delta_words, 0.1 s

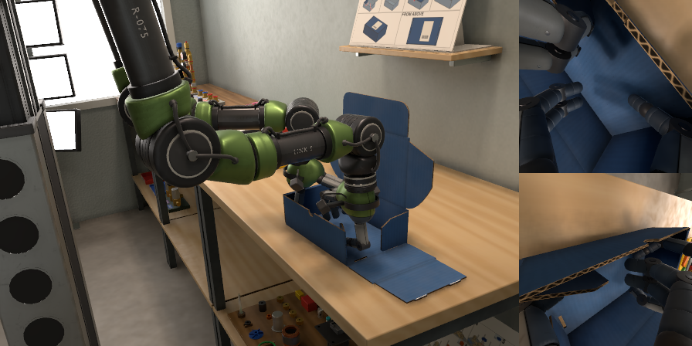R 124 463 924, -26 81 53, -37 -59 72, 48, tips 0 -33 130, 12 32 131, -12 32 130. L 125 468 1012, 48 86 -19, -79 52 34, 61, tips 0 40 139, 12 -39 140, -12 -38 140. Base. Camera 1301, -3 33 94, 100 9 0

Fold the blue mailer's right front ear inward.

R right 27 up 2 near 18 tipaway 2 tipleft 1 close 1t500500500i500500500m500500500 L left 2 down 12 tipright 1 open 22t500521501i500500500m500500500 B500500500
